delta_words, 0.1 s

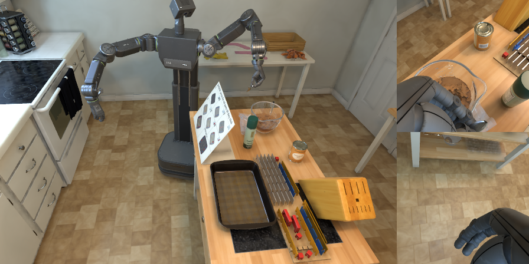R -600 944 1255, -38 85 36, 64 52 -57, 30, tips 13 18 105, 20 60 105, 5 61 105, -8 34 55, -18 33 50. L 323 678 1221, -53 79 -31, -85 -50 18, 0, tips 13 -33 104, 20 -40 104, 5 -43 104, -9 -36 47, -18 -36 43. Base. Camera 1894, 2 64 77, 100 -3 0

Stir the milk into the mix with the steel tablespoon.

R right 0 open 1t500500500m500499501r500500500l500500500 L right 19 up 13 away 1 tipnear 12 tipright 1t509465477i494519488m498519486r500500500l500500500 B500500500
